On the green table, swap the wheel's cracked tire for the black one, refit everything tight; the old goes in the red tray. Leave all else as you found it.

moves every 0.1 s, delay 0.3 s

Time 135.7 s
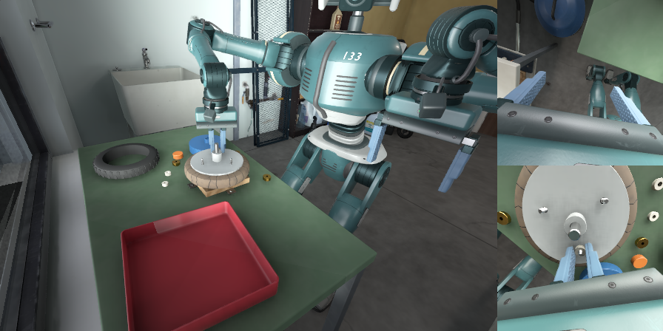C531 R481586413500600500401500484016e461513484 L571557342500600500436500577110e642525333

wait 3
R500493500
R500485500
R499472499
R497463496500502500500
R488468486500509500500
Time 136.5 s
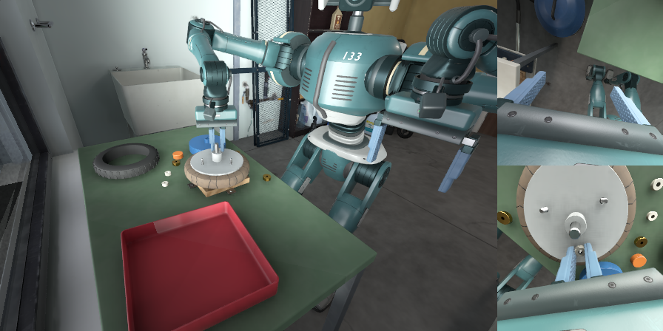C531 R481583413500600500401500484016e461512484 L571557342500600500436500577110e642525333

R478482475500516500500
R469499463500522500500e505499468
R463513456500526501500e506506459
R462524455500527501500e507515455
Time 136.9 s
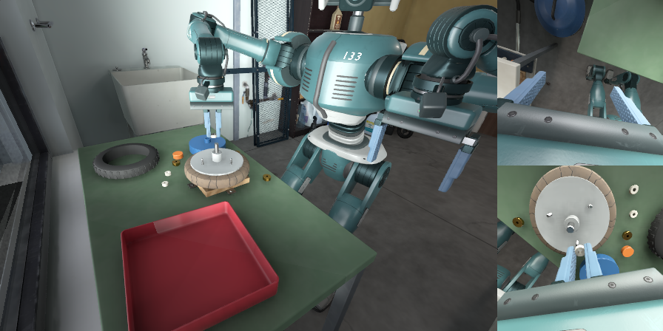C531 R476570408501600500400500496016e463508481 L572557342500600500436500577110e642525333

R463531458500526501500
R467541463499522501500
R474548469499518502500
R484547481500511502500
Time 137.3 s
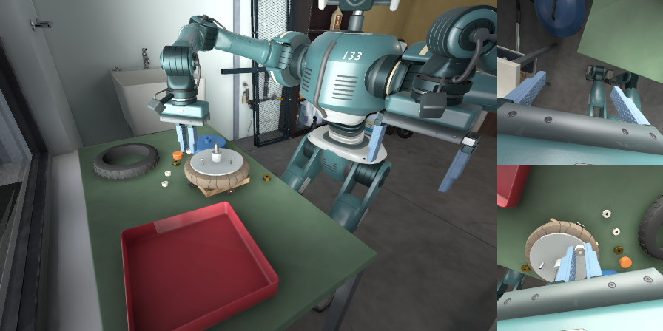C531 R461579389501600501406501534016e466513463 L571557342500600500436500577110e642525333

R493540492500505501500
R498528498
R499516500
R500507500
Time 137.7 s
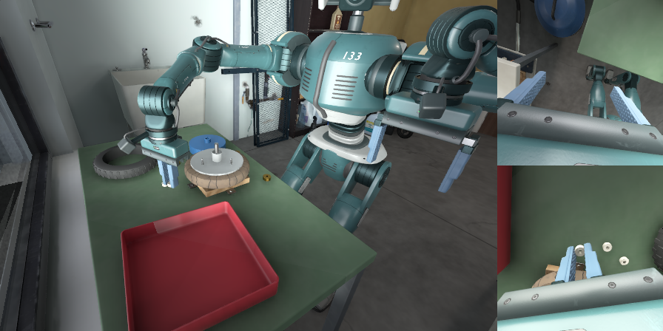C531 R453597380500600501414500550016e470526451 L571557342500600500436500577110e642525333

R500502500
hold
hold
R500502500
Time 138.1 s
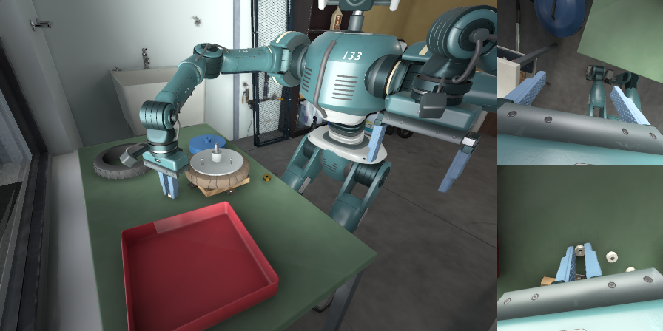C531 R453601380500600500414500551016e471528450 L571557342500600500436500577110e642525333

hold
R500503500
hold
hold
R500503500500500500510
R500503500500500500509
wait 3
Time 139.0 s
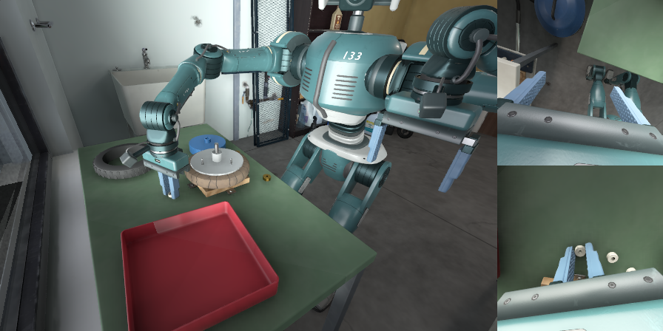C531 R453602380500600500414500551025e471529450 L571557342500600500436500577110e642525333

hold
R500494500
R500486500
R500471500
R502460501500500500515
R508456506500501500500
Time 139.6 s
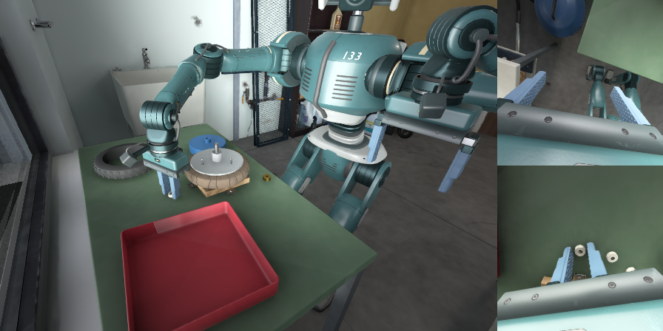C531 R453599380500600500414500551025e471527451 L571557342500600500436500577110e642525333

R517460513500503500500
R528466522500505500500e492471529
R536472528500505500500e493471532
R539476531500505499500e495474532
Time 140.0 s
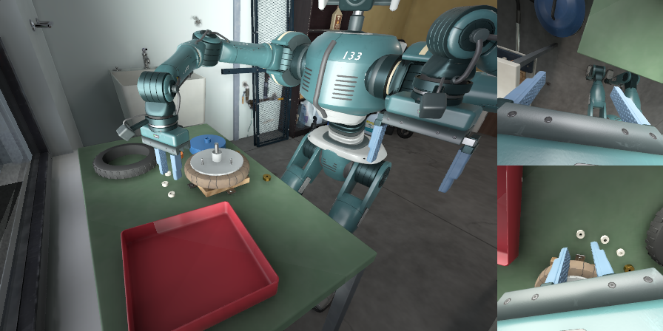C531 R457582382500600500415500552040e469517456 L571557342500600500436500577110e642525333

R539478531500506499500
R536483528501506499500
R530490522501504500500
R519499514501503500500
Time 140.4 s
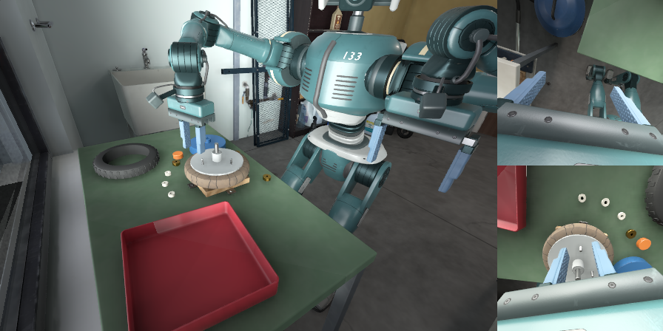C531 R472571395500600499419500559040e466506470 L571557342500600500436500577110e642525333

R510505507
R503505503
R501502501500500499500
hold
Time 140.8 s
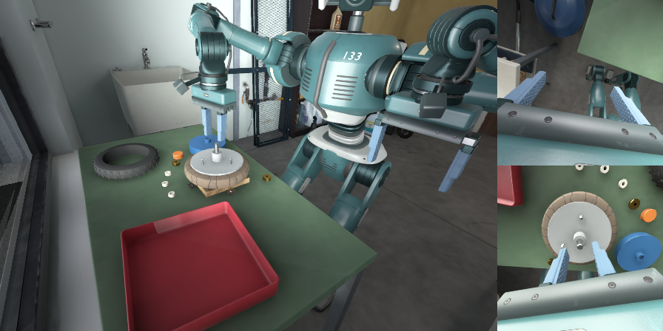C531 R481569402499600500422499563040e466503475 L571557342500600500436500577110e642525333

hold
R500508499
R500517499
R501525500
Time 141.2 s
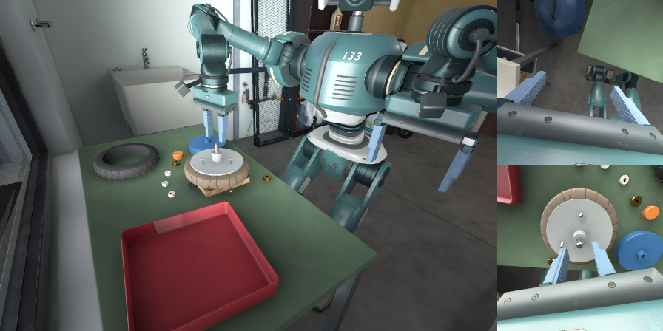C531 R481569402500600500422500563040e466503475 L571557342500600500436500577110e642525333

R500529500
R500526500
R500519500
R500510500
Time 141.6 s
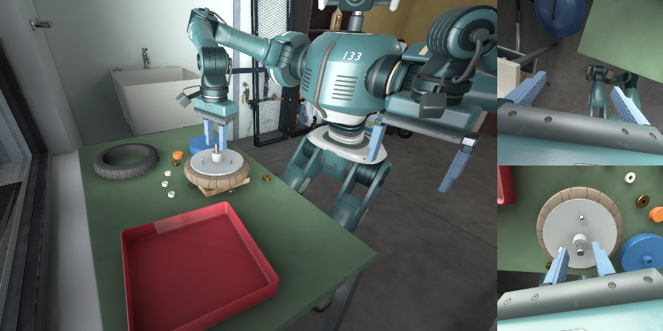C531 R482579402500600500422500563040e465507473 L571557342500600500436500577110e642525333

hold
hold
R500500500500500500493
hold
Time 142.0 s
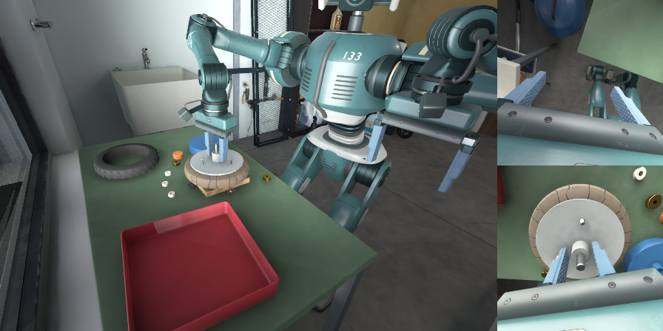C531 R482584402500600500422500563040e464510472 L571557342500600500436500577110e642525333

R500500500500500500493
R500500500500500500493
hold
R500500500500500500493
hold
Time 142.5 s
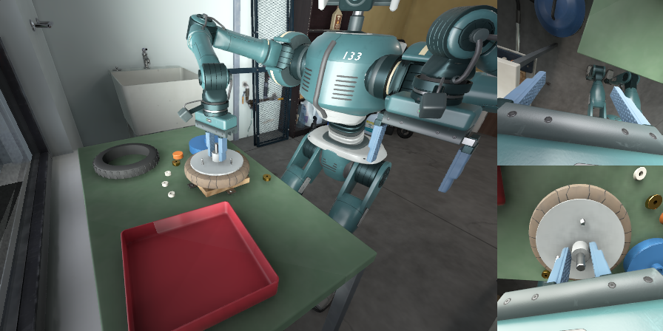C531 R482584402500600500422500563027e464510472 L571557342500600500436500577110e642525333

R500500500500500500493
hold
hold
R500495500
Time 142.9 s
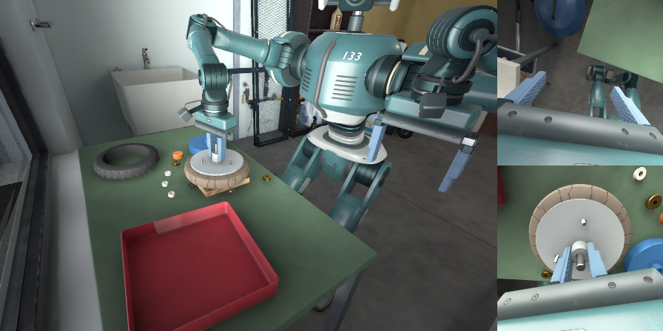C531 R482584402500600500422500563025e464510472 L571557342500600500436500577110e642525333

R500487500
R500472500
R500460500
R501457498e507478504
R504463496
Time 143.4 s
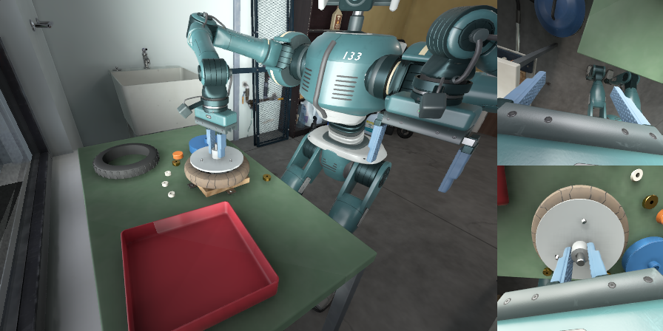C531 R482578402500600500422500563025e464507474 L571557342500600500436500577110e642525333

R514478488500501500500
R524495479500503500500
R534509470500504500500
R540517464500505500500
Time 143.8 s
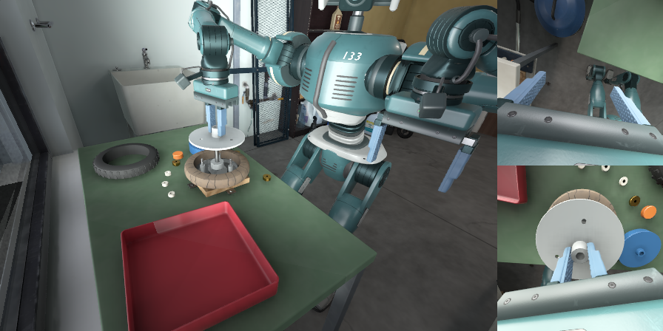C531 R484563400500600500422500563025e467500473 L571557342500600500436500577110e642525333

R542523463500505500500
R541527464499505500500
R540531465499504500500
R538533467499504500500
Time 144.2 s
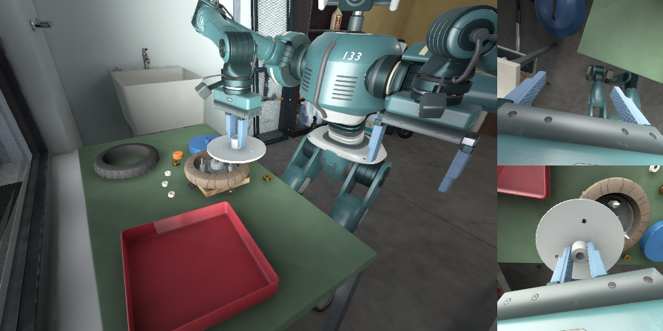C531 R500570386500600501427500568025e474502455 L571557342500600500436500577110e642525333

R530536473499503500500
R520538482499502500500
R510537491
R503532497500501500500e505515491
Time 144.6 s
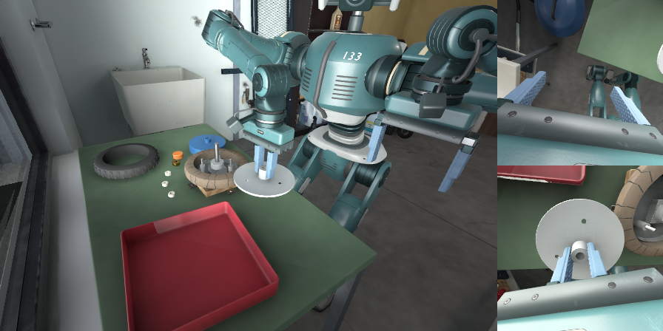C531 R516584373500600500431500572025e484510438 L572557342500600500436500577110e642525333

R500523500e503509495
R499513501
R499506500
hold
